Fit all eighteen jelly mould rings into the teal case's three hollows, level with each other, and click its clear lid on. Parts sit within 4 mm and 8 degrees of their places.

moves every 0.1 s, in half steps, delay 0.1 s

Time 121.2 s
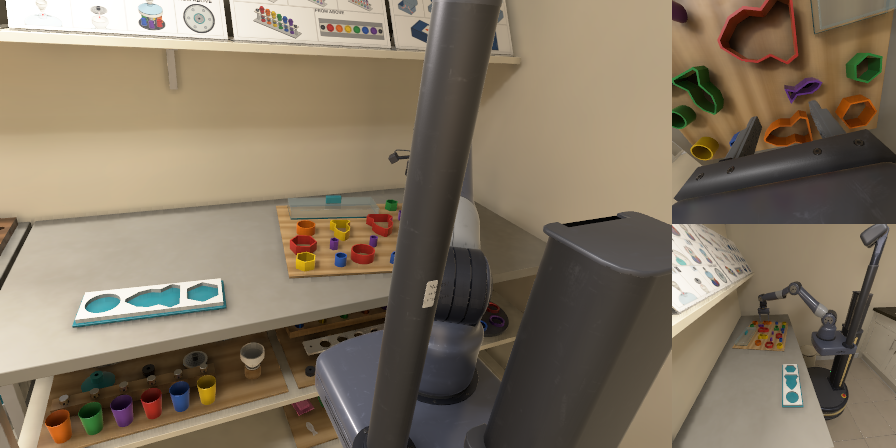C526 R568625539500600500473501596071e559536458

R477526530503486500500
R492516514
R498510503502498501500
hold
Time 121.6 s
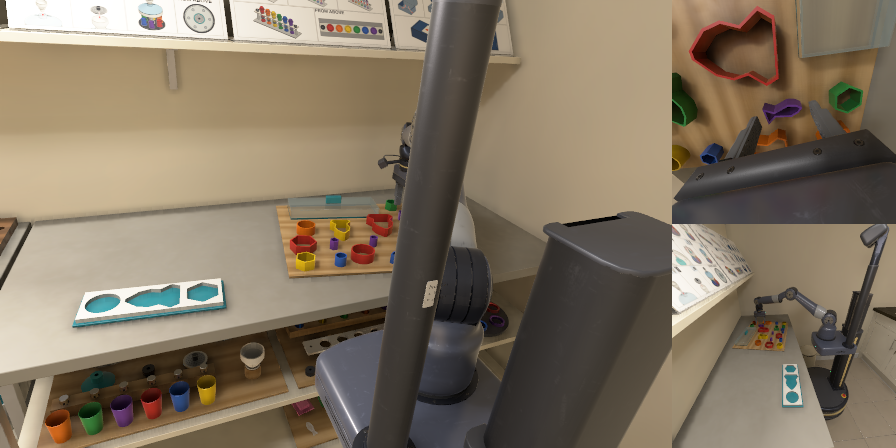C526 R563630546500600500464500593071e556546464

R501500498500500500500
hold
hold
hold
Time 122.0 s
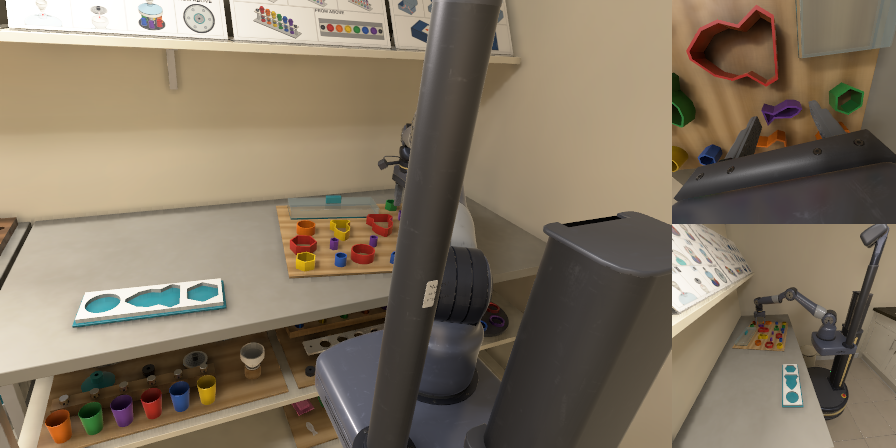C526 R563630546500600500464500593071e556547464

hold
R501496496
hold
hold
R501498498
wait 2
